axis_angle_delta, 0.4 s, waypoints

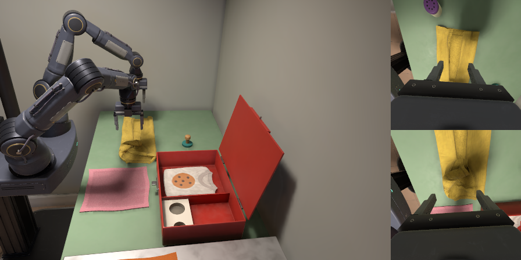R 424 51 144, 0 0 -100, 100 0 0, 100. L 456 303 162, 0 0 -100, 100 0 0, 60. Base. Camera 493 -1103 815, 18 84 -51, 98 -16 7

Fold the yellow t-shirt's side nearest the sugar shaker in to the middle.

right position: -2.3 0.0 -4.2; rotation: 0.31 0.94 0.17 0.6; gripper: 6.0
left position: 0.0 0.0 0.0; rotation: -0.07 0.99 0.09 0.7
base: 0.0 0.0 0.0
